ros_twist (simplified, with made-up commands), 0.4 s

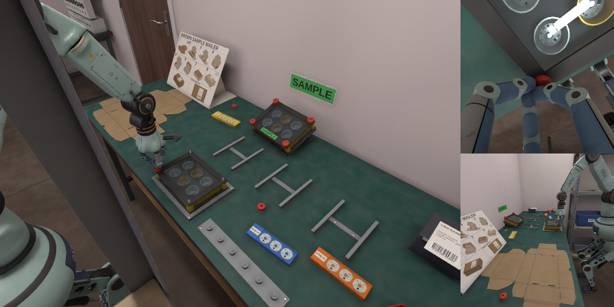R 394 72 73, 1 1 -100, -92 -40 -1, 2, tips 0 -11 145, -5 3 138, -7 -8 140. Base. Camera 161 -619 694, 48 59 -65, 75 -66 -4

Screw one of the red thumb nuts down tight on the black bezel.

twist: {linear: {x: 0.003, y: 0.003, z: 0.003}, angular: {x: 0.01, y: -0.01, z: -0.02}}
gripper: {position: 0.000}
thumb: {thumb_x: 0.000, thumb_y: -0.026, thumb_z: 0.015}
index: {index_x: 0.015, index_y: 0.009, index_z: 0.018}
middle: {middle_x: -0.016, middle_y: 0.009, middle_z: 0.021}
cmd_vel: {linear: {x: 0.000, y: 0.000}, angular: {z: 0.000}}
